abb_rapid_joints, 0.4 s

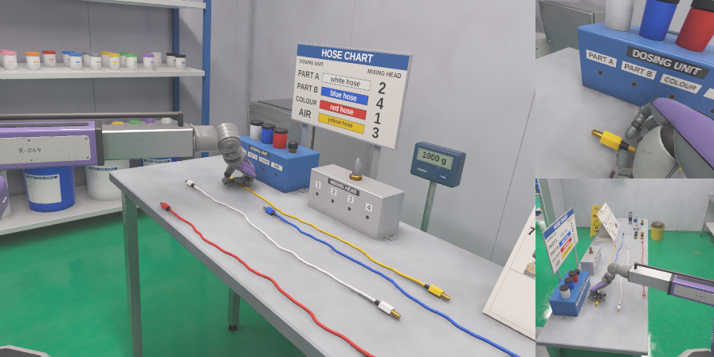R joints -2 90 205 32 -66 -14, 791 153 -3, -22 37 -90, 94 33 -10, 5, tips 17 30 104, 18 64 104, 6 37 86, -9 32 78, -18 32 70. Torso joints 498. Base. Camera 455 -1111 479, 32 89 -33, 95 -31 6
MoveAbsJ [-2.3,90.4,204.6,31.6,-66.2,-13.9], vmax, fine, tool0;
g_MoveTo 5.3;
Set_thumb [17.3,30.2,103.6];
Set_index [18.1,64.5,103.9];
Set_middle [6.1,36.5,86.5];
Set_ring [-8.7,31.5,77.9];
Set_little [-18.3,32.3,70.3];
Set_torso [498.0];
Set_base [0.0,0.0,0.0];

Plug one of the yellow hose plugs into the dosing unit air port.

MoveAbsJ [-2.3,90.3,204.5,31.5,-66.3,-13.9], vmax, fine, tool0;
g_MoveTo 0.0;
Set_thumb [17.2,34.8,103.6];
Set_index [18.5,57.8,103.5];
Set_middle [6.0,36.6,86.4];
Set_ring [-8.8,31.5,77.4];
Set_little [-17.6,32.5,70.6];
